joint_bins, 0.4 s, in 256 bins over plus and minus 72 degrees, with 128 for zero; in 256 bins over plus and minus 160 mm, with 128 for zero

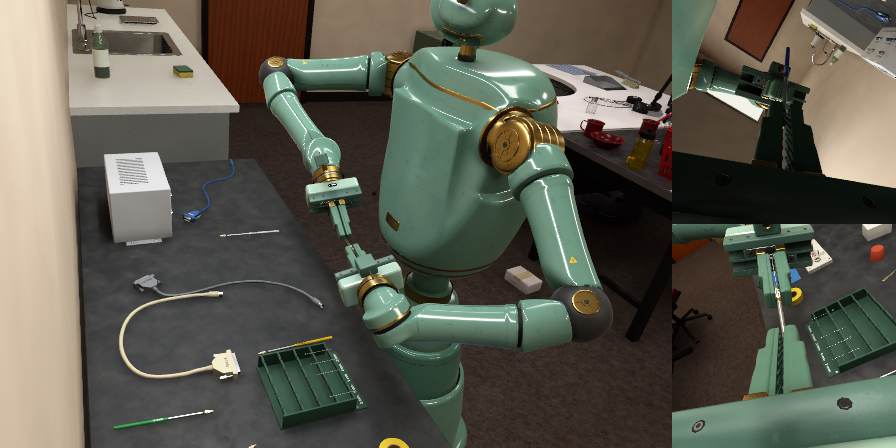R joints 90 26 -115 124 5 -18 -88, 320 103 260, 6 91 -41, 97 -15 -18, 2. L joints 16 61 -36 107 -51 76 75, 329 171 257, -12 -99 -1, 95 -11 -31, 5. Torso joints 407. Camera 760 968 816, -38 -79 -49, -92 37 11

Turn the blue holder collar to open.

128 128 128 128 128 128 128 0 128 141 121 140 141 105 188 0 128
